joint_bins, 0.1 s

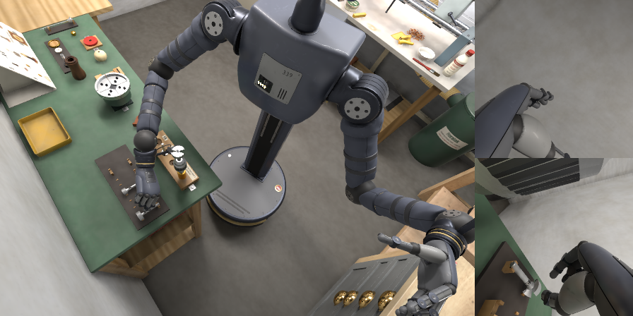R joints 17 40 -37 100 -135 30 132, 567 -168 78, 63 -6 -78, 31 93 19, 10, tips 15 29 125, 15 65 125, 6 43 74, -10 40 66, -22 39 59. L joints 10 30 53 120 90 -68 51, 443 418 512, 53 -84 4, -82 -53 -23, 96, tips 15 12 123, 21 -106 124, 4 -106 125, -13 -107 122, -28 -104 102. Torso joints 801. Base. Camera 657 160 962, -44 -18 -88, -56 82 12

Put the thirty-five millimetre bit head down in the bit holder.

127 128 128 128 126 127 126 28 128 128 128 128 128 128 128 128 128 128 128 128 128 128 128 128 128 128 128 128 128 128 255 128 128 128 128 128 128 128 128 128 128 128 128 128 128 128 128 128 128 128
